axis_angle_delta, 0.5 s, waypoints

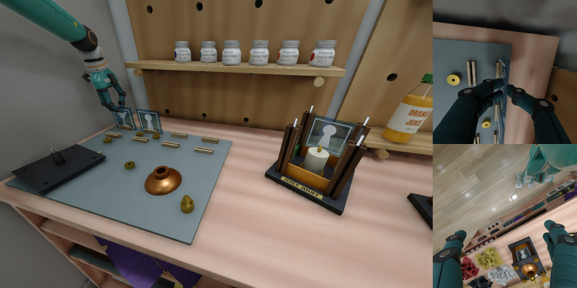R 270 -326 386, 0 0 -100, 0 100 0, 126, tips 0 -75 146, 12 74 147, -12 74 147. L 334 769 104, 18 9 -98, 86 48 20, 0, tips 0 8 145, 12 -8 147, -12 -8 146. Base. Head 45 32. Camera 172 63 317, 60 60 -53, 71 -71 0

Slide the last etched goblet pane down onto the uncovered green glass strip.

right position: 0.0 0.0 0.0
left position: -3.2 -1.8 3.8; rotation: 0.38 -0.90 -0.21 0.1; thumb: 0.0 -1.6 -0.8; index: 0.0 1.2 -0.5; middle: 0.0 1.1 -0.5
base: 0.0 0.0 0.0
head: -0.1 0.0
